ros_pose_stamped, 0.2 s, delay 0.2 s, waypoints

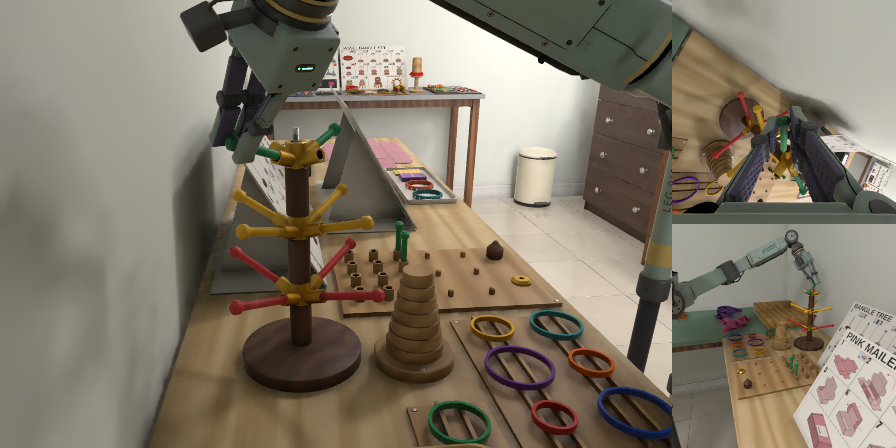R 861 -253 298, 5 -60 -80, 2 -80 60, 14. Base. Camera 1105 224 399, -57 -75 -34, -80 60 0
pose: {position: {x: 0.8609, y: -0.2532, z: 0.2984}, orientation: {x: 0.949, y: 0.016, z: 0.021, w: 0.315}}
gripper: {position: 0.0143}
base: {forward: 0.0000, left: 0.0000, turn_left: 0.000}

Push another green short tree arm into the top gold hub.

pose: {position: {x: 0.8632, y: -0.2605, z: 0.2957}, orientation: {x: 0.948, y: 0.022, z: 0.025, w: 0.316}}
gripper: {position: 0.0004}
base: {forward: -0.0003, left: -0.0002, turn_left: 0.000}
